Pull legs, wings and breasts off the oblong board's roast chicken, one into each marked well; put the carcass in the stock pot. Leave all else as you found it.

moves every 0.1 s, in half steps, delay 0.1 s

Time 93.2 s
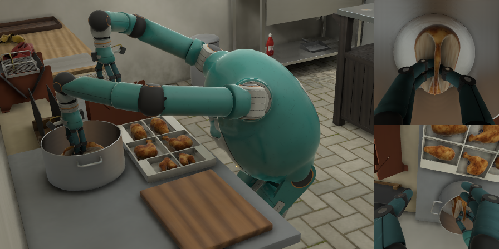C525 R421643656500600500559500420096t500443645i512556647m488556647e443607724 L399679600500600502439499579000t500506644i512494646m488492646e467625568

hold
hold
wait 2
L501496498t500479488i500517491m500520489
L501502498t500492496i500507497m500508497
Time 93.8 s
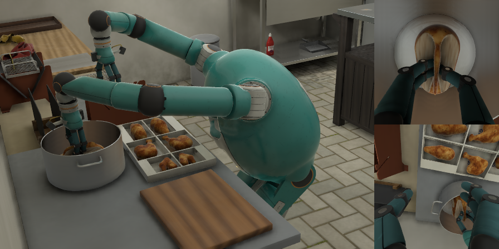C525 R421643656500600500559500420096t500443645i512556647m488556647e443607724 L399679599500600502439499579000t500506644i512494646m488492646e467625568

Lt500501500i500499500m500499500
L501498498t500502500i500498500m500498500
L501486498t500502500i500497500m500496500
L503470499t500502499i500496500m500496500
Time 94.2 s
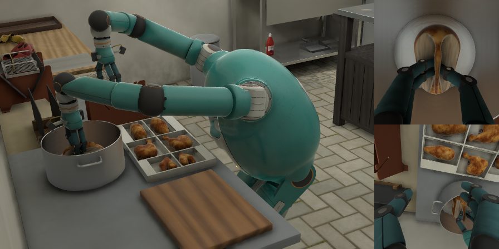C525 R421643656500600500559500420096t500443645i512556647m488556647e443607724 L399679599500600502439499579002t500510645i512492646m488491646e467625568

L502454501t500511499i500488500m500489500
L502440501t500523499i500481500m500482500
L507432504t500523500i500480500m500481500
L518426509t500513501i500486501
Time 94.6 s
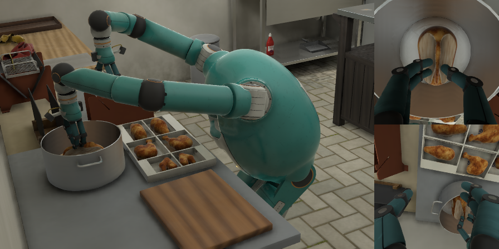C525 R421643656500600500559500420096t500443645i512556647m488556647e443607724 L399671599500600502439499579016t500517645i512485646m488483646e468621570

L530422512
L538422515
L535434513
L526456512
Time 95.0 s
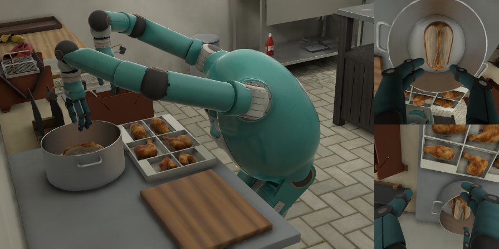C525 R421643656500600500559500420096t500443645i512556647m488556647e443607724 L404655601500600502439499579050t500535645i512468647m488468646e471613570

L513478506
hold
hold
hold
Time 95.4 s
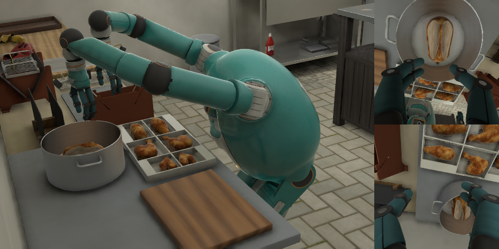C525 R421643656500600500559500420096t500443645i512556647m488556647e443607724 L408646603500600502439499579050t500534646i512468647m488467646e472610570

hold
hold
hold
L500498500
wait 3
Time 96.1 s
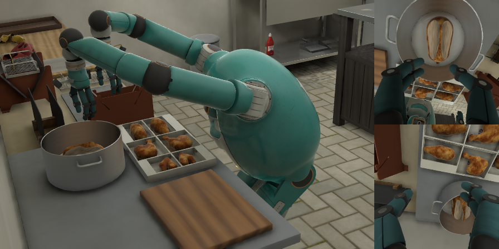C525 R421643656500600500559500420096t500443645i512556647m488556647e443607724 L408646603500600502439499579050t500534646i512468647m488467646e472609570

hold
hold
hold
hold
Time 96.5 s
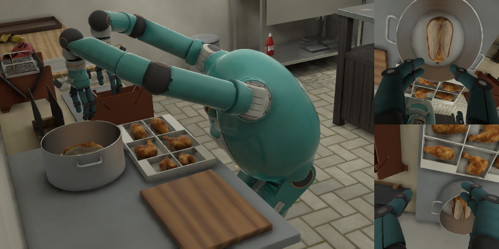C525 R421643656500600500559500420096t500443645i512556647m488556647e443607724 L408646603500600502439499579050t500534646i512468647m488467646e472609570

hold
hold
hold
hold
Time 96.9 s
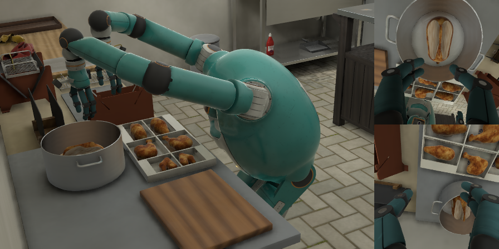C525 R421643656500600500559500420096t500443645i512556647m488556647e443607724 L408646603500600502439499579050t500534646i512468647m488467646e472609570

done
